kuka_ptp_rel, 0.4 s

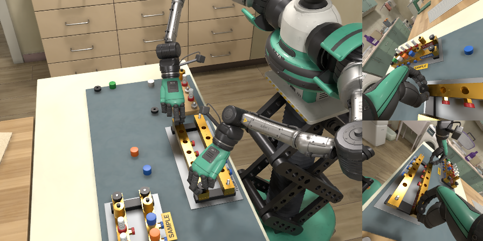R joints 107 55 -122 117 103 -33 -29, 405 -98 73, 0 -2 -100, 21 98 -2, 19, tips 13 30 124, 24 64 125, 7 64 125, -10 40 60, -21 39 54. L joints 94 60 -111 129 38 -79 103, 438 200 72, -1 0 -100, -93 -38 1, 18, tips 16 -31 124, 24 -63 125, 6 -64 125, -9 -40 59, -21 -39 54. Torso joints 264. Base. Camera 746 889 945, -26 -72 -65, -94 34 0

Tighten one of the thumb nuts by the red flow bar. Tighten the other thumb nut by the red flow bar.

R: PTP_REL {A1 -6.62, A2 3.96, A3 6.24, A4 9.46, A5 -42.92, A6 -7.24, A7 58.14}
R: GRIP(3.8)
R: SET_thumb({thumb_x 0.9, thumb_y 0.8, thumb_z 0.1})
R: SET_index({index_x 0.1, index_y 0.0, index_z -0.2})
R: SET_middle({middle_x 0.2, middle_y -0.6, middle_z -0.7})
R: SET_ring({ring_x 0.1, ring_y 0.8, ring_z -2.5})
R: SET_little({little_x -0.3, little_y 1.1, little_z -2.1})
L: PTP_REL {A1 3.43, A2 10.22, A3 -3.35, A4 -0.60, A5 5.24, A6 26.11, A7 -36.36}
L: GRIP(3.3)
L: SET_thumb({thumb_x -1.4, thumb_y -0.6, thumb_z -0.3})
L: SET_ring({ring_x -0.9, ring_y -1.6, ring_z -2.0})
L: SET_little({little_x -0.3, little_y -0.9, little_z -1.3})
SET_torso({t1 -0.8})
